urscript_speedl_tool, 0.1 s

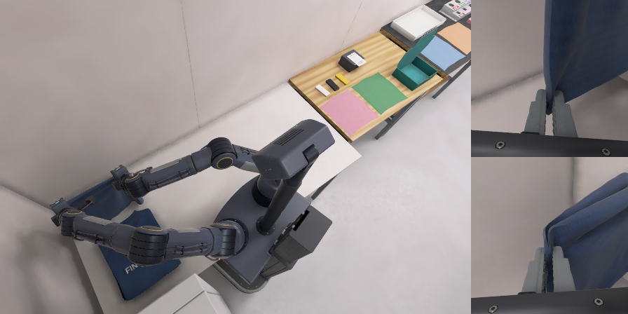R -448 1020 435, -63 65 42, 40 74 -55, 7. L -629 1019 300, -63 65 42, 40 74 -55, 7. Base. Camera 1355, 4 88 47, 100 -4 0

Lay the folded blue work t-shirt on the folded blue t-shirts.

speedl(in_tool([-0.006, 0.097, -0.029, 0.00, 0.00, 0.00]), a=5) # right
rq_move(241) # right
speedl(in_tool([-0.014, 0.090, -0.041, -0.06, 0.01, 0.01]), a=5) # left
rq_move(241) # left
set_base([0.000, 0.000, 0.00])
